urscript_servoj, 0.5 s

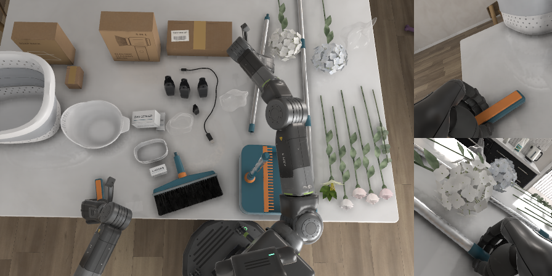R joints -65 144 17 43 -64 87 -51, 509 -601 934, 7 -5 -100, -73 -68 -2, 15, tips 16 31 124, 21 61 125, 4 60 124, -12 57 121, -27 58 109. L joints 93 41 -90 108 49 -94 121, 545 189 942, 20 -18 -96, -64 -77 1, 20, tips 15 -28 124, 21 -64 125, 4 -63 125, -13 -64 121, -28 -62 109. Torso joints 260. Camera 202 10 2171, 19 -20 -96, -70 -72 1
servoj([-1.1260, 2.5054, 0.3009, 0.7451, -1.1185, 1.5160, -0.8970]) # right
rq_move(215) # right
set_thumb([0.016, 0.031, 0.124]) # right
set_index([0.021, 0.061, 0.125]) # right
set_middle([0.004, 0.060, 0.124]) # right
set_ring([-0.012, 0.057, 0.121]) # right
set_little([-0.027, 0.058, 0.109]) # right
servoj([1.6167, 0.7201, -1.5760, 1.8913, 0.8632, -1.6399, 2.1195]) # left
rq_move(201) # left
set_thumb([0.015, -0.028, 0.124]) # left
set_index([0.021, -0.064, 0.125]) # left
set_middle([0.004, -0.063, 0.125]) # left
set_ring([-0.013, -0.064, 0.121]) # left
set_little([-0.028, -0.062, 0.109]) # left
set_torso([0.260])

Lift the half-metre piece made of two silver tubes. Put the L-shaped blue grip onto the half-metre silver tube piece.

servoj([-1.0360, 2.5146, 0.2846, 0.8005, -1.1217, 1.5601, -0.8849]) # right
rq_move(253) # right
set_thumb([0.016, 0.049, 0.118]) # right
set_index([0.021, 0.051, 0.122]) # right
set_middle([0.004, 0.057, 0.123]) # right
set_ring([-0.012, 0.054, 0.120]) # right
servoj([1.6737, 0.7200, -1.5228, 1.8905, 0.9275, -1.6961, 2.0738]) # left
rq_move(241) # left
set_thumb([0.015, -0.055, 0.114]) # left
set_index([0.020, -0.049, 0.120]) # left
set_middle([0.004, -0.055, 0.122]) # left
set_ring([-0.012, -0.062, 0.121]) # left
set_little([-0.027, -0.061, 0.109]) # left
